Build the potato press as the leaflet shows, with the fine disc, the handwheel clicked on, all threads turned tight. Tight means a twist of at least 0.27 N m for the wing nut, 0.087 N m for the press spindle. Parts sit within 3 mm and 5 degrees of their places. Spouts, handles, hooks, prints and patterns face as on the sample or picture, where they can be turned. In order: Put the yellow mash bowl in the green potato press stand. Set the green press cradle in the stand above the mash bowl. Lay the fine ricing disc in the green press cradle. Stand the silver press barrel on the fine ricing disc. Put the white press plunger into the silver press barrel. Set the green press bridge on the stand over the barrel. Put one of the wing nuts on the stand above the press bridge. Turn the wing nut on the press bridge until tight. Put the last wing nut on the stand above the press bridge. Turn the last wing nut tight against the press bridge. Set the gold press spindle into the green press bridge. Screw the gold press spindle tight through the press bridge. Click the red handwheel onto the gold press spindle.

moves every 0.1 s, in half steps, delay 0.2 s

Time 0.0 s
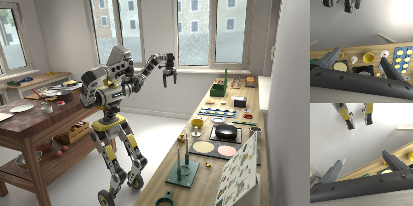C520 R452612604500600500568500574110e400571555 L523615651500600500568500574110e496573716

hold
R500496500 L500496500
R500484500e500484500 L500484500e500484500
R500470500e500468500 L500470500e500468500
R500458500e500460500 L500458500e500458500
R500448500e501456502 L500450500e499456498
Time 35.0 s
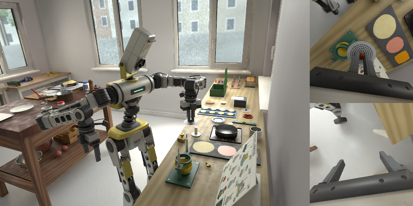C520 R420639456500600500571500430095e359605489 L543636527500600500597500526013e570597596

L457532414e465502424
L463554424498502501500e463518435
L473576444e468536453
L481594463e475544469
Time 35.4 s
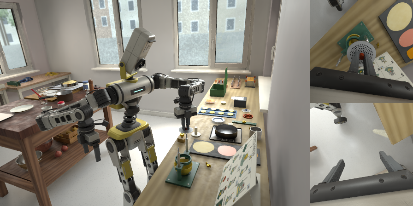C520 R420639456500600500571500430095e359605489 L534640508501600500597499526013e562597575

R500502500 L488604477e483546485
L495600487
L500584496
L500564500
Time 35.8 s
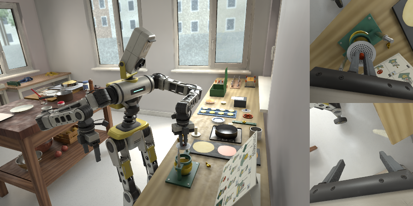C520 R420639456500600500571500430095e359605489 L529661500500600500597500525013e556605567

L501542502
L500524500
L500510500
hold
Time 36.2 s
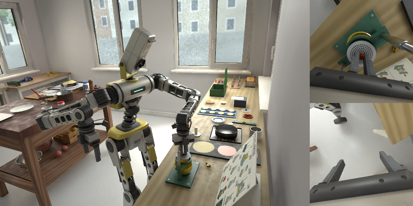C520 R420639456500600500571500430095e359605489 L530674500500600500597500525013e554613567

hold
hold
L500504500
L498510501
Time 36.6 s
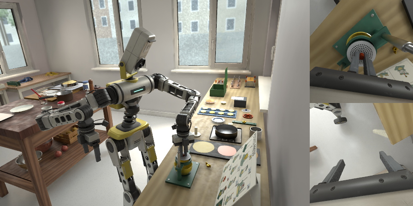C520 R420639456500600500571500430095e359605489 L529674499500600500597500525013e554613567

L498514501
L498514501
L500512500
L500512500
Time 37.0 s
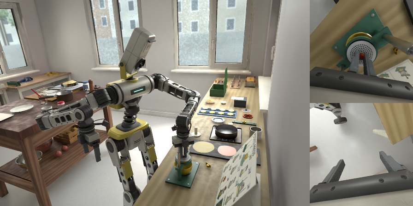C520 R420639456500600500571500430095e359605489 L529677500500600500597500525013e554614567

L500512500
L500508500499500498500
L500504500
hold
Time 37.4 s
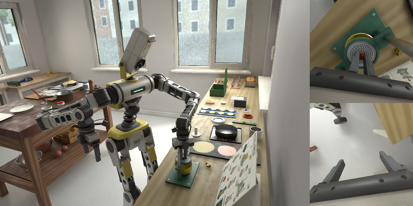C520 R420639456500600500571500430095e359605489 L529680500500600500597500525013e553616567

hold
hold
L501500502500500500515
hold
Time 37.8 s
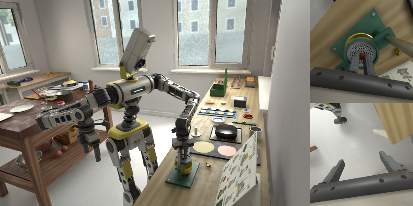C520 R420639456500600500571500430095e359605489 L529680500501600500597499525013e553616567

L500500500
hold
hold
hold
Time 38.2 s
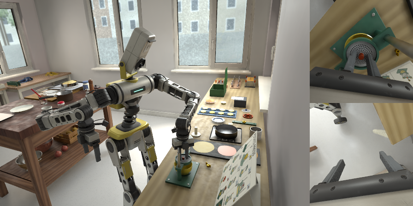C520 R420639456500600500571500430095e359605489 L529680500501600500597499525028e553616567

L500482500
L500460500
L503432501
L503408503
